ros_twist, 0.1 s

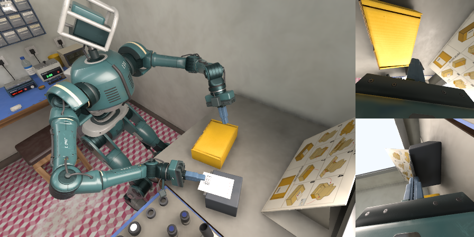R 595 -170 75, 98 22 -1, 0 -1 -100, 0. L 600 72 163, 35 -28 -89, 93 -4 38, 0. Base. Camera 784 -533 729, -44 62 -65, 87 48 -12

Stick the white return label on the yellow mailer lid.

right_twist: {linear: {x: -0.003, y: 0.004, z: 0.009}, angular: {x: 0.00, y: 0.00, z: 0.00}}
right_gripper: {position: 0.004}
left_twist: {linear: {x: 0.000, y: 0.000, z: 0.000}, angular: {x: 0.00, y: 0.00, z: 0.00}}
left_gripper: {position: 0.000}
cmd_vel: {linear: {x: 0.000, y: 0.000}, angular: {z: 0.00}}
